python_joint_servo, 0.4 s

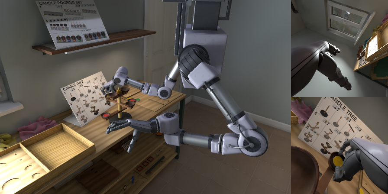R joints 18 0 90 -12 -71 18, 580 -302 170, 2 -1 -100, 95 -31 2, 23, tips 15 20 108, 23 71 110, 5 45 64, -12 42 58, -27 39 53. L joints -51 28 135 -74 -40 68, 314 365 309, 59 53 -61, -77 13 -62, 96, tips 15 12 123, 26 -105 124, 5 -106 125, -16 -106 122, -40 -102 103. Torso joints 561. Base. Camera 106 1037 851, 14 -89 -44, -99 -16 1
right.servo_j([0.307, -0.007, 1.577, -0.214, -1.248, 0.312])
right.gripper.move(0.023)
right.move_thumb(0.015, 0.020, 0.108)
right.move_index(0.023, 0.071, 0.110)
right.move_middle(0.005, 0.045, 0.064)
right.move_ring(-0.012, 0.042, 0.058)
right.move_little(-0.027, 0.039, 0.053)
left.servo_j([-0.896, 0.487, 2.349, -1.299, -0.691, 1.189])
left.gripper.move(0.096)
left.move_thumb(0.015, 0.012, 0.123)
left.move_index(0.026, -0.105, 0.124)
left.move_middle(0.005, -0.106, 0.125)
left.move_ring(-0.016, -0.106, 0.122)
left.move_little(-0.040, -0.102, 0.103)
torso.move(0.561)
base.move(0.000, 0.000, 0.000)

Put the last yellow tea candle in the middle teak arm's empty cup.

right.servo_j([0.341, 0.005, 1.682, -0.195, -1.384, 0.284])
right.gripper.move(0.030)
right.move_thumb(0.015, 0.015, 0.109)
right.move_index(0.023, 0.076, 0.110)
right.move_middle(0.005, 0.043, 0.071)
right.move_ring(-0.012, 0.040, 0.064)
right.move_little(-0.027, 0.038, 0.058)
left.servo_j([-0.896, 0.485, 2.349, -1.299, -0.690, 1.187])
